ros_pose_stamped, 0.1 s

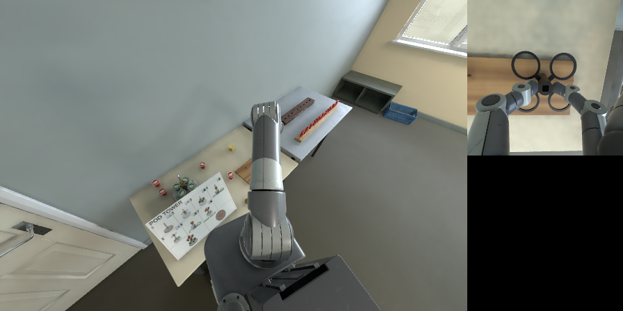R 621 -394 911, 22 3 -98, 33 -94 5, 21, tips 0 -23 175, 30 124 158, 0 21 177, -30 124 158. Base. Camera 9 125 1818, 57 -26 -78, -41 -91 0
pose: {position: {x: 0.6215, y: -0.3942, z: 0.9105}, orientation: {x: 0.980, y: 0.167, z: 0.109, w: 0.006}}
gripper: {position: 0.0212}
thumb: {thumb_x: 0.0000, thumb_y: -0.0231, thumb_z: 0.1753}
index: {index_x: 0.0303, index_y: 0.1236, index_z: 0.1580}
middle: {middle_x: 0.0000, middle_y: 0.0215, middle_z: 0.1770}
ring: {ring_x: -0.0303, ring_y: 0.1236, ring_z: 0.1578}
base: {forward: 0.0000, left: 0.0000, turn_left: 0.000}

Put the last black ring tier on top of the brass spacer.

pose: {position: {x: 0.6214, y: -0.3943, z: 0.9105}, orientation: {x: 0.980, y: 0.167, z: 0.109, w: 0.006}}
gripper: {position: 0.0034}
thumb: {thumb_x: 0.0000, thumb_y: -0.0076, thumb_z: 0.1696}
index: {index_x: 0.0303, index_y: 0.1157, index_z: 0.1643}
middle: {middle_x: 0.0000, middle_y: -0.0016, middle_z: 0.1681}
ring: {ring_x: -0.0303, ring_y: 0.1159, ring_z: 0.1640}
base: {forward: -0.0001, left: 0.0000, turn_left: 0.000}
